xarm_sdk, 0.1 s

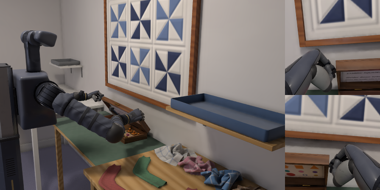R 655 -77 166, 70 46 -54, 70 -31 65, 0, tips 21 44 81, 17 48 124, 6 44 74, -10 40 66, -22 39 60. L 665 442 167, 66 -49 -57, -73 -28 -62, 0, tips 21 -44 80, 18 -46 124, 6 -44 75, -10 -40 66, -22 -39 60. Base. Camera -282 -1462 705, 55 80 -23, 82 -57 1
right.set_servo_cartesian([655.3, -77.2, 165.7, 129.9, -32.6, 99.2])
right.set_gripper_position(0)
right.move_thumb(21.3, 44.2, 80.5)
right.move_index(17.2, 47.6, 124.5)
right.move_middle(5.7, 43.6, 74.4)
right.move_ring(-10.1, 40.1, 66.3)
right.move_little(-22.0, 39.0, 59.8)
left.set_servo_cartesian([665.1, 441.5, 166.7, -132.6, -33.2, -99.6])
left.set_gripper_position(0)
left.move_thumb(21.0, -43.9, 80.3)
left.move_index(17.6, -45.7, 123.7)
left.move_middle(6.5, -43.5, 74.8)
left.move_ring(-9.6, -40.5, 65.9)
left.move_little(-22.0, -38.6, 59.9)
base.move(0.0, 0.0, 0.0)

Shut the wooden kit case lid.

right.set_servo_cartesian([640.7, -73.0, 155.5, 130.0, -32.6, 99.6])
right.move_thumb(20.9, 44.1, 80.8)
right.move_index(17.3, 46.2, 124.3)
right.move_middle(5.7, 43.6, 74.3)
right.move_ring(-10.0, 39.7, 66.8)
right.move_little(-22.0, 39.0, 59.7)
left.set_servo_cartesian([651.1, 436.7, 155.4, -133.2, -33.1, -99.8])
left.move_thumb(21.1, -44.3, 80.1)
left.move_index(18.5, -41.2, 121.9)
left.move_middle(6.5, -43.5, 74.7)
left.move_ring(-9.5, -39.7, 66.3)
left.move_little(-22.0, -38.6, 59.8)
